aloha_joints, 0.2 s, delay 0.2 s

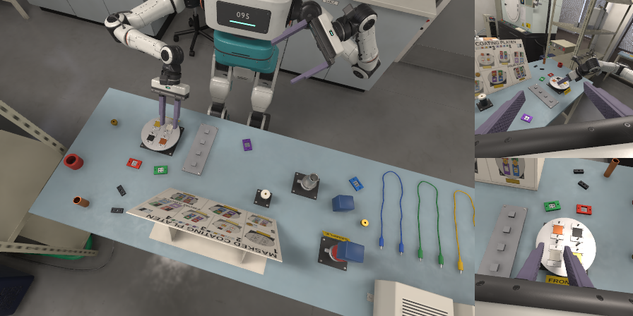R joints 75 48 -73 118 -128 88 69, 540 -199 79, 57 -3 -82, -6 -100 0, 43. L joints 30 63 22 135 -69 75 24, 368 183 340, 53 -77 -35, -70 -64 33, 128. Torso joints 286. Base. Camera 982 147 910, -40 -5 -92, -23 97 4
[0.520, 1.098, 0.390, 2.365, -1.211, 1.308, 0.420, 1.00, 1.316, 0.837, -1.268, 2.065, -2.241, 1.537, 1.210, 0.33, 0.286, 0.000, 0.000, 0.000]

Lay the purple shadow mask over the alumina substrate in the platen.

[0.522, 1.099, 0.389, 2.364, -1.210, 1.308, 0.421, 1.00, 1.383, 0.633, -1.293, 2.019, -2.219, 1.594, 1.231, 0.33, 0.286, 0.000, 0.000, 0.000]
